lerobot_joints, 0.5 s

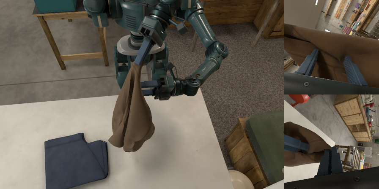R joints 139 -1 -115 64 -91 97 1, 569 -71 616, 63 -52 -58, 44 -38 81, 3. L joints 70 20 -62 73 -25 41 -158, 569 -78 475, 7 -98 16, -21 -17 -96, 58. Torso joints 501. Base. Camera 1025 -117 1086, -57 7 -82, 12 99 0
{"right_j1.pos": 138.6, "right_j2.pos": -1.4, "right_j3.pos": -115.0, "right_j4.pos": 64.2, "right_j5.pos": -91.1, "right_j6.pos": 96.6, "right_j7.pos": 0.9, "right_grip.pos": 2, "left_j1.pos": 69.9, "left_j2.pos": 20.4, "left_j3.pos": -62.1, "left_j4.pos": 72.5, "left_j5.pos": -25.4, "left_j6.pos": 40.5, "left_j7.pos": -158.2, "left_grip.pos": 52, "t1.pos": 501.4, "forward.pos": 0.0, "left.pos": 0.0, "turn_left.pos": 0.0}

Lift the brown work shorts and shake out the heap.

{"right_j1.pos": 138.6, "right_j2.pos": -1.5, "right_j3.pos": -115.0, "right_j4.pos": 64.2, "right_j5.pos": -91.1, "right_j6.pos": 96.7, "right_j7.pos": 0.9, "right_grip.pos": 2, "left_j1.pos": 69.8, "left_j2.pos": 20.4, "left_j3.pos": -62.0, "left_j4.pos": 72.6, "left_j5.pos": -25.4, "left_j6.pos": 40.5, "left_j7.pos": -158.2, "left_grip.pos": 52, "t1.pos": 501.5, "forward.pos": -0.3, "left.pos": 0.0, "turn_left.pos": 0.0}
